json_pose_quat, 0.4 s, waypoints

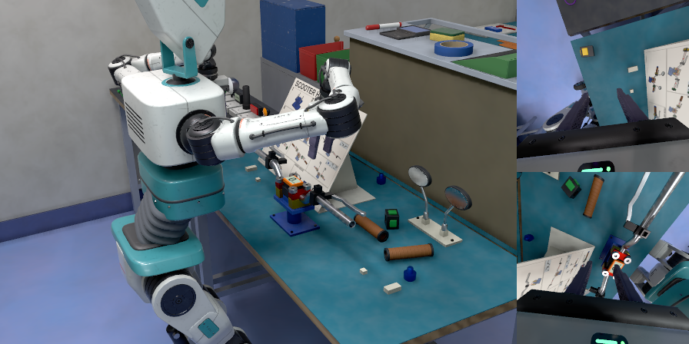R 434 -97 240, -7 24 -97, -97 -26 0, 51. L 286 375 202, 0 -6 -100, 99 -12 0, 67. Base. Camera -406 -1523 930, 37 83 -41, 90 -43 -5
{"right": {"position": [0.434, -0.097, 0.240], "rotation": [0.075, -0.787, 0.604, 0.101], "gripper": 0.051}, "left": {"position": [0.286, 0.375, 0.202], "rotation": [0.021, 0.747, 0.664, -0.021], "gripper": 0.067}, "base": [0.000, 0.000, 0.000]}

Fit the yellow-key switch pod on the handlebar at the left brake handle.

{"right": {"rotation": [0.074, -0.788, 0.604, 0.100]}, "left": {"position": [0.259, 0.489, 0.086], "rotation": [0.001, 0.756, 0.654, -0.002]}}
